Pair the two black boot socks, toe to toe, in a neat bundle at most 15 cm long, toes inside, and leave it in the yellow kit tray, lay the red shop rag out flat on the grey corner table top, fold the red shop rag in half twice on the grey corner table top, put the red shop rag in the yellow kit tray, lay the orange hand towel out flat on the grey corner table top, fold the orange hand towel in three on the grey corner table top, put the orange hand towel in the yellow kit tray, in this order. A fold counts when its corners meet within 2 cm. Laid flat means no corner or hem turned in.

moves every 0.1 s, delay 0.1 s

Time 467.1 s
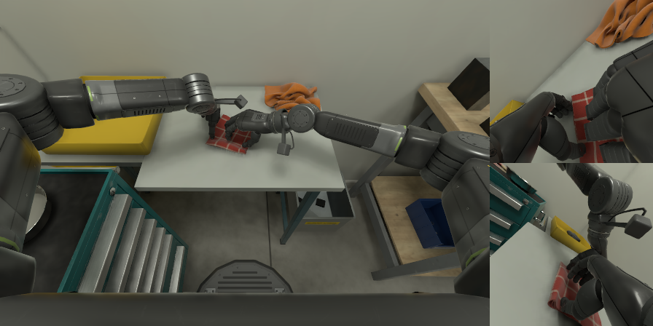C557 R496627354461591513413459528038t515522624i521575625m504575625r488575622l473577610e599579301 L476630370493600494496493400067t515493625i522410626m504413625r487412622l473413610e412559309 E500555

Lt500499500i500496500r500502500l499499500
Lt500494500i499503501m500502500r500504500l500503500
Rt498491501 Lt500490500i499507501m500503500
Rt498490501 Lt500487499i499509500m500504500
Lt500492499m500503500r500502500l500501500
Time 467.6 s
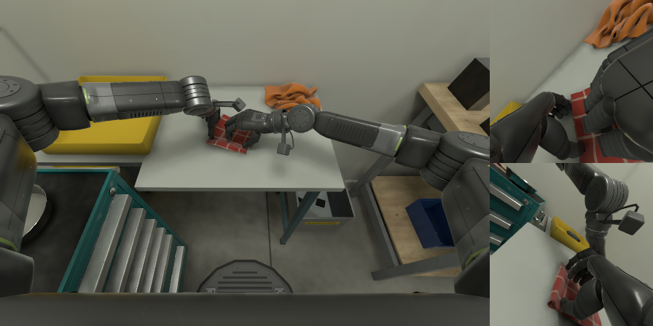C557 R496627354461591513413459528039t515521624i521575625m504575625r488575622l473577610e599579301 L476630370493600495494494400062t515489625i521408626m504414625r487415622l473414610e411559308 E500555

Li500507500m500504500r500504500l500504500
Rt498490501 Li500506500m500504500r500506500l500506500
Lt500510501i500503500m500498500r500498500l500497500
Rt498489501 Lt500513501i501498500m500494500r500493500
hold
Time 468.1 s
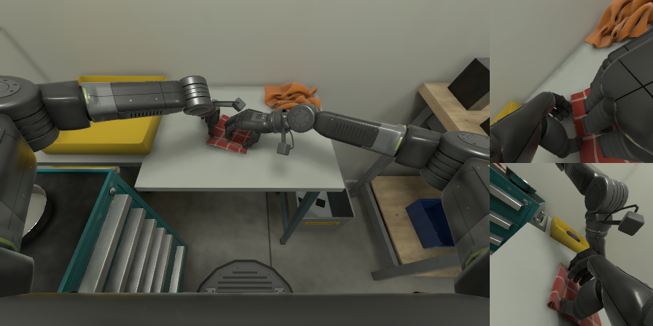C557 R496627354461591513413459528039t515520624i521575625m504575625r488575622l473577610e599579301 L476630370493600495494494400050t515482624i521416625m504419625r487420622l473418610e412559308 E500555

Li501497500l500498500
Rt498489501 Li501497500l500498499
Lm500499500
L500503498500501501500i500497500
L500503498502501501500
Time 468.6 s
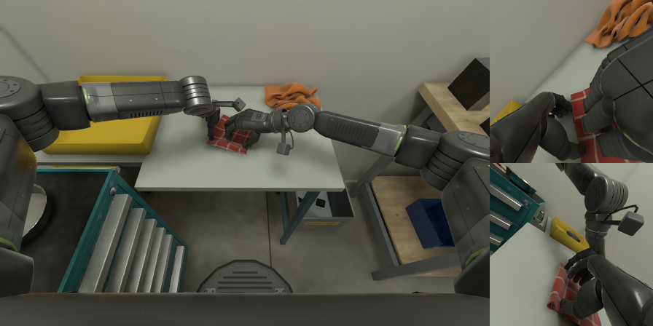C557 R496627354461591513413459528040t515520625i521575625m504575625r488575622l473577610e599579301 L476630370493600494494494400065t515493625i521414625m504413625r487413622l473413610e412559308 E500555

L500503498502500500500i500497500l499496499
L499503498502500500500
hold
hold
Rt498489500
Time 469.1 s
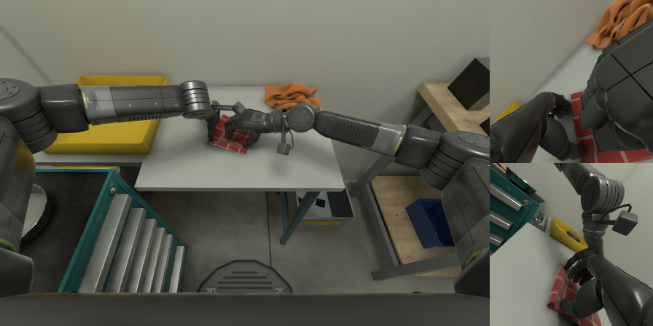C557 R496627354461591513413459528040t515520625i521574625m504575625r488575622l473577610e599579301 L476630369493600498493498400066t515493625i521412625m504413625r487413622l472410609e411559308 E500555

Rt498488500 Li501499501
Lt500504499i501496500m500497500r500496500l500497499
L499502498t500509499i501491500m500493500r500492500l500494498
L499502497499501500500t500510499i500490499
L499502496499502500500t500506500i500492500
L499502496t500503500
L498502496499502501500
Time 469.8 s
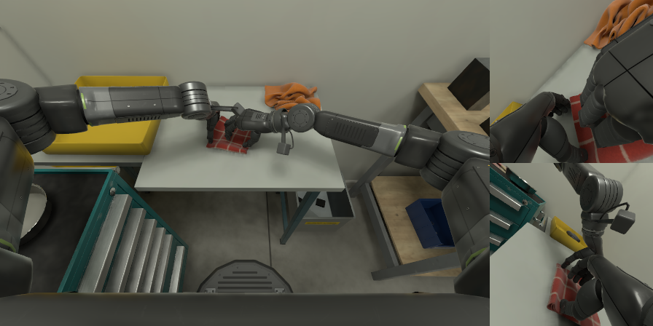C557 R496627354461591513413459528041t515519624i521575625m504575625r488575622l473577610e599579301 L475630369494600498492498400082t515502624i521403625m504406625r487405622l472406607e410559307 E500555

Rt499490501 L498502497i500499499
Lt499502500i500500499
L499502498i500501500
Li501502500
L499501498500501500500i501503500
Li501503500
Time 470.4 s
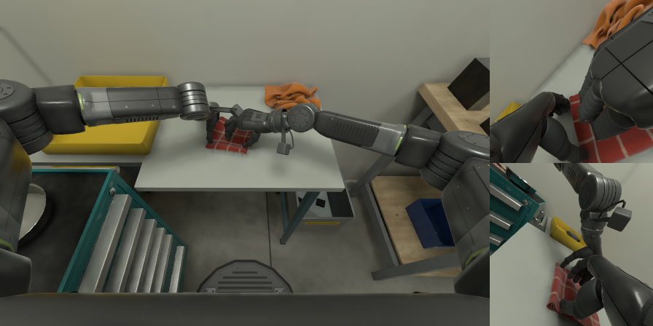C557 R496627354461591513413459528040t515519625i521574625m504575625r488575622l473577610e599579301 L475630368493600498490497401082t515501625i521402625m504406625r487405622l472405607e409559307 E500555

Li500503501
Lt499501500
Li500503501
hold
Rt499489500 L499501498i500501500r500501500l500501500
L499499498t500495500i500503500m500502500r500506500l500503501
L497495498t500490501i500505501m500503500
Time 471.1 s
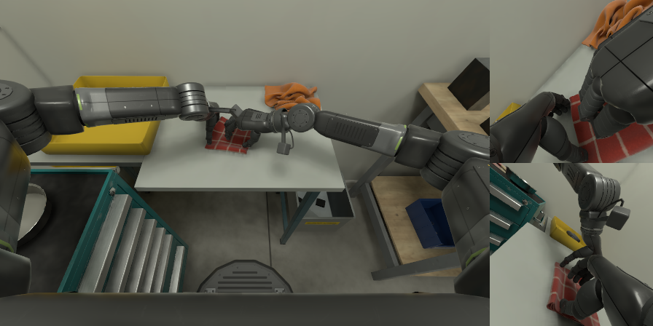C557 R496627354461591513413459528041t515519625i521575625m504575625r488575622l473577610e599579301 L475630368493600499489498401081t515502625i521405625m504406625r487405622l473407608e409559306 E500555

R501504498t498490500 L495489498500501500500t500488501i500507501m500504500l499500500
R502500498e501497501 L492482497500503498500t500493500m500503500r500503500l499500500
R502495498 L490477494500506497500t500507499i500496499m500497500r500495500l499494498
R506489498 L489475492501508496500t500510499
R512484497500502500500t499495500 L489476492501509496500i500495499l500493497e478487486
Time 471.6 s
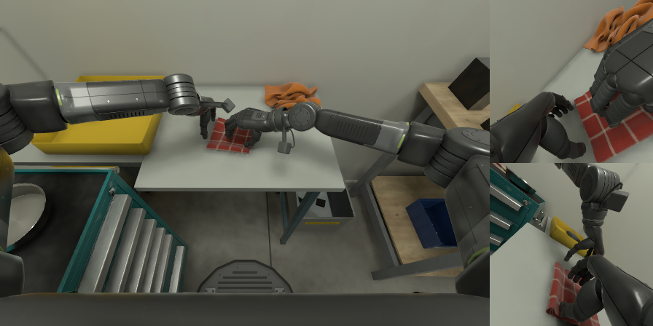C557 R497625354462591513413460528048t514511624i521575625m504575625r488575622l473577610e600577300 L471622365496600499483499402075t515497625i521407626m504407625r487407622l472407608e402555302 E500555

R524481497500503499500t501502500 L491482493500507496500e484489489
R536482497499505499500t501508500 L495488495500504497500
R544485497499506498500t501508500 L498495497500502499500
R548486497499507498500t501506500
R548486497499507498500e530485476
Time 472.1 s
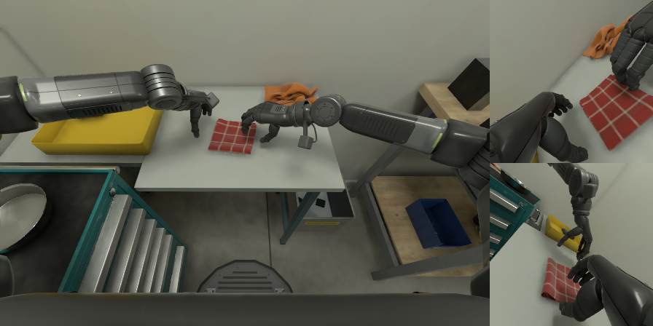C557 R513618353465592515415462536042t515518624i521575625m504575625r488575622l473577610e613570293 L469618364500600500476500403080t515500624i521406625m504406625r487406622l473408608e397553299 E500555

R548487497499506498500e528486475
R547488497499506498500
R546487497499506498500
R539489497499506498500
R529492498
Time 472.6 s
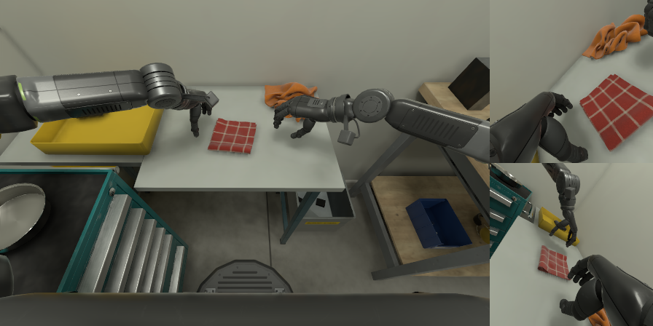C557 R534613352469593517418464544041t515519624i521574625m504575625r488575622l473577610e623565283 L469617364500600500476500403080t515501624i521406625m504406625r487406622l473408608e397552299 E500555

R516495499499502499500
R507497499
hold
hold
hold
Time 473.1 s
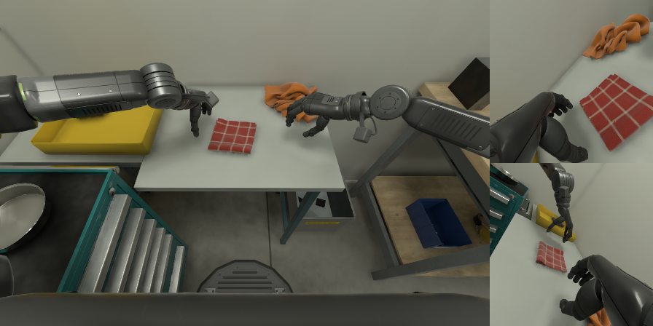C557 R540611352470594517418466547041t515519624i521575625m504575625r488575622l473577610e627564278 L469618364500600500476500403080t515501624i521406625m504406625r487406622l473408608e397552299 E500555

L506498495t500498500i500501500r500504500l499500500
L513497490499499500500t500492501i500505501m500502500
L525496482498499500500t500498500i500503500r500500499
L534495476497498501500t500496500i500503500r500501500
L539496472t500486500i500508500m500504500e523497515
L538499473498498501500t500499500i500502500m500501500e527498516
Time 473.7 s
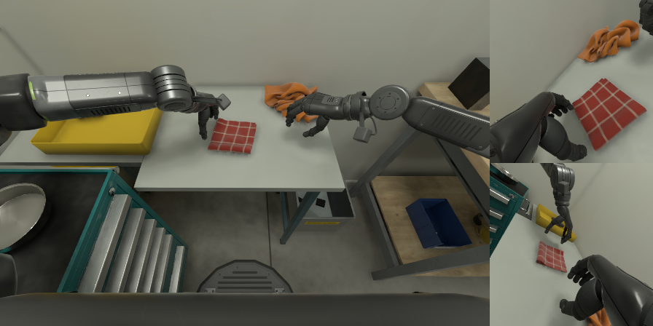C557 R540611352470594517418466547041t515519624i521575625m504575625r488575622l473577610e627564278 L477617359500600498477498403073t515496625i521409625m504407625r487408622l473410609e401552302 E500555

L529507479498499500500t500504499i500499500m500502500
L519514486498499500500t500508499
L508516493
R498499499 L502513497
L499507499
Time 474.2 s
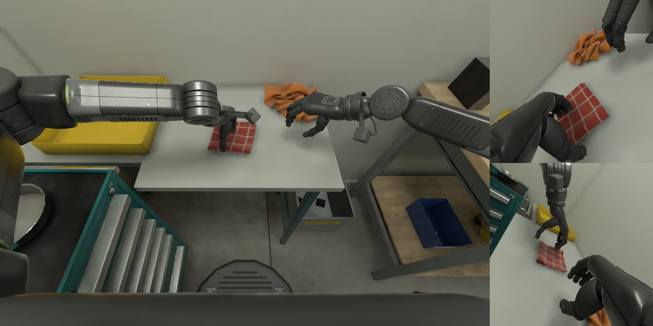C557 R540611352470594517418466547041t515519624i521575625m504575625r488575622l473577610e626564278 L489621350499600495479494402071t515496624i521411626m504410625r487410622l473410609e409554307 E500555

hold
L499500499
hold
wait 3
L498499499
hold
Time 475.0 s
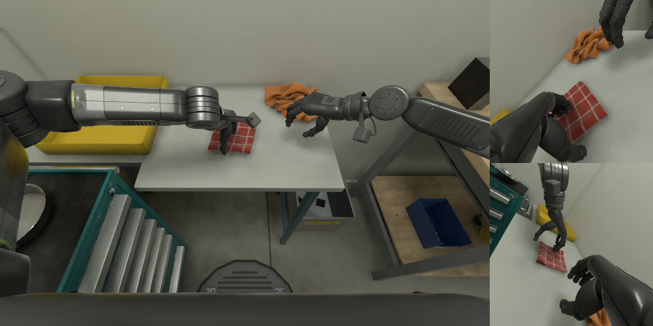C557 R540611352470594517418466547041t515519624i521574625m504575625r488575622l473577610e627564278 L489623350499600495479494402071t515496624i521410625m504410625r487410622l473410609e410556307 E500555

hold
hold
L499504499
L499510499
L499516499
L499517499
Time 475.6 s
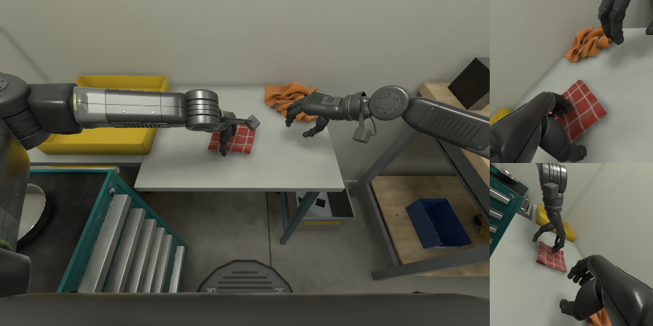C557 R540611352470594517418466547041t515519624i521574625m504575625r488575622l473577610e627564278 L489625350499600494479494402071t515496624i521410625m504410625r487410622l473410609e409557307 E500555

L499513496
L497508491e498502499
L494502478
L490502465
L487502456
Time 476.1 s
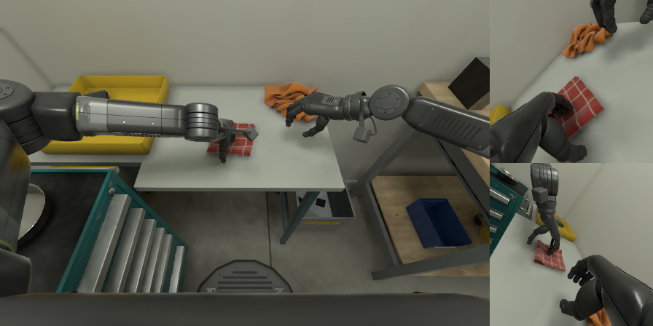C557 R540611352470594517418466547041t515519624i521574625m504575625r488575622l473577610e626564278 L488629345499600496479495402072t515496624i521409625m504409625r487410622l473410609e409559306 E500555

L486502452e482503489
L486502452e485502490
L487502454500500500500
L489505465505500499500
L493507476511500498500i499501500
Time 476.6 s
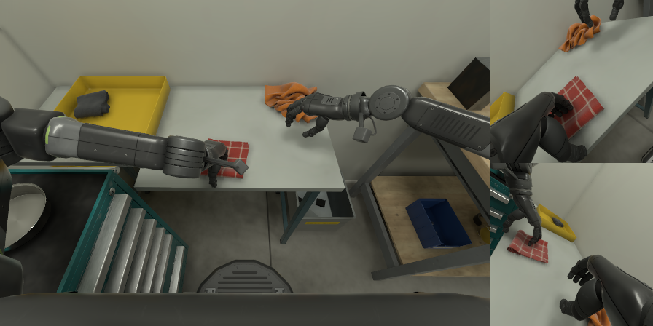C557 R540611352470594517418466547041t515519624i521575625m504575625r488575622l473577610e627564279 L483630325500600497479497402072t515496624i521409625m504409625r487410622l473410609e401561302 E500555

L496509486516500497500
L497510491518500496500m501502501
L498510495519500496500i500502500e498525492
L498510496519500495500e500524492
L499509496516500496500m500503501
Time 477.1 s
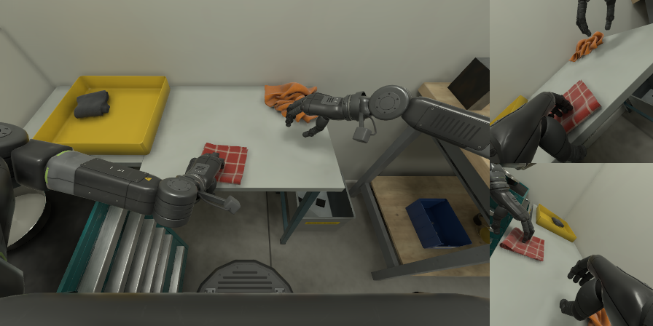C557 R540611353470594517418466547041t515519624i521575625m504575625r488575622l473577610e627564279 L482633322505597526480526406072t515496624i520410625m504409625r487410622l473410609e398571297 E500555

L499507496512500497500
L500504498507500499500m500504500
hold
L499502499500500500500i501501500
Lm500504500
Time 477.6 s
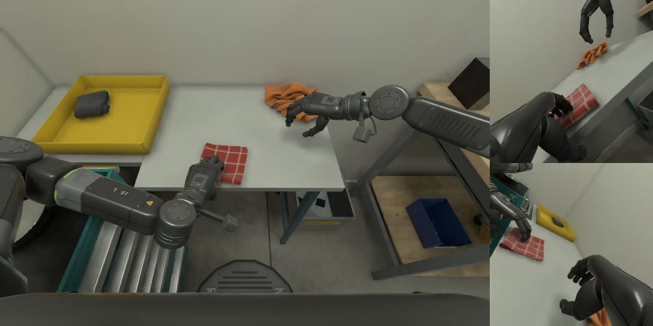C557 R540611352470594517418466547041t515519624i521575625m504575625r488575622l473577610e627564279 L482635322508591540481541411071t515496624i521411625m504409626r487410622l473410609e398578295 E500555

Li501500500
L499501498t500494500i500506500m500506500r500504500l500504500
L499500498m500505500l500504500
L500500497t500494500r500504500l500503500
L500500497t500495500i500506500m500505500r500504500l499499499
L500500496t500495500i500506500m500505500r500504500l499497498
L500500496t500496500r500505500
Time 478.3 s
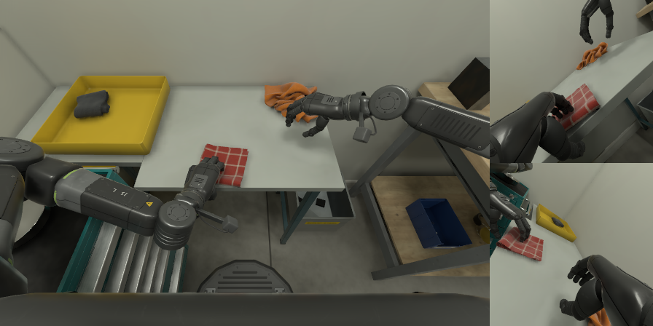C557 R540611352470594517418466547041t515519624i521575625m504575625r488575622l473577610e627564279 L482634321508591540481541411062t515490624i521415625m504412625r487414622l474417611e398578295 E500555

L500500496t500496500i500505500m500505500r500505500l499492498
L500499496t500496500i500505500m500505500r500505500
L500499496t500496500i500505500m500505500r500505500
L500499496t500497500i500505500m500505500r500505500
L500499497t500497500i500505500m500505500r500506500
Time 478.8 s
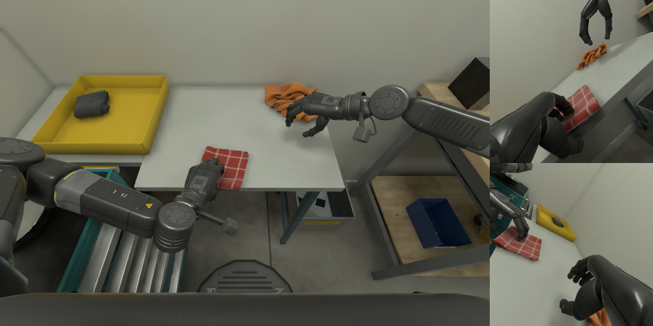C557 R540611352470594517418466547041t515519624i521575625m504575625r488575622l473577610e627564279 L482634320508591540481541411050t515483624i521419625m504416626r488422622l473410609e399578295 E500555

L500499497t500497500i500505500m500505500r500506500
L500499497i500505500m500505500r500506500
L500499496t500497500i500505500m500506500r500506499
L500499496i500505500m500506500r500506499
L500499496t499497500i500505500m500506500r500506500
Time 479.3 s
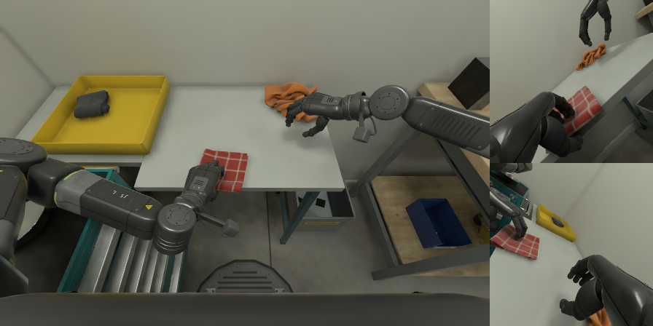C557 R540611352470594517418466547041t515519624i521574625m504575625r488575622l473577610e627564279 L482633319508591540481541411041t516480624i521425625m504422626r488430622l472410609e399579295 E500555

L500498497t499497500i500505500m500506500r500505500
L499497496i500506500m500506499r500505500
L499496496t500497500i500506500m500506499r500506500
L498495497t500497500i500506500m500506500r500505500
L499494497t500497500i500506500m500505500r500505500e500495502
